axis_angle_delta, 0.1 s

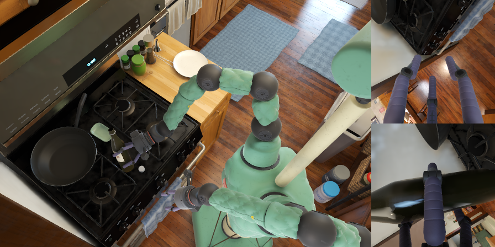R 636 -205 213, 89 37 -25, -22 -13 -97, 79. L 437 19 261, 55 -20 -81, -82 -35 -46, 51. Camera 454 335 1485, -9 -47 -88, -99 13 3

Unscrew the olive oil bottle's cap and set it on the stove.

right position: 6.8 2.5 0.9; rotation: 0.92 0.38 0.12 12.5; gripper: 7.0
left position: -0.7 1.8 1.3; rotation: -0.28 -0.96 0.00 2.4
